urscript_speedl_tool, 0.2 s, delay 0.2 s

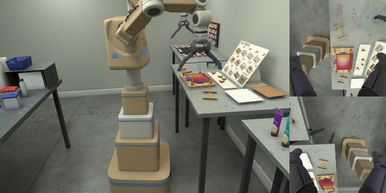R 244 304 975, 0 100 0, -100 0 5, 126, tips 0 -96 131, 0 96 133. L 317 281 1855, 0 100 0, 100 0 10, 126, tips 0 101 127, 0 -103 129. Base. Camera 1412, -2 40 92, 100 6 0

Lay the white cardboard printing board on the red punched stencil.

speedl(in_tool([0.001, -0.003, 0.002, 0.00, 0.00, 0.00]), a=5) # right
rq_move(0) # right
set_thumb([0.000, 0.000, 0.000]) # right
set_index([0.000, 0.000, 0.000]) # right
speedl(in_tool([-0.002, 0.003, 0.001, 0.00, 0.00, 0.00]), a=5) # left
rq_move(0) # left
set_thumb([0.000, 0.000, 0.000]) # left
set_index([0.000, 0.000, 0.000]) # left
set_base([0.024, -0.004, 0.37])
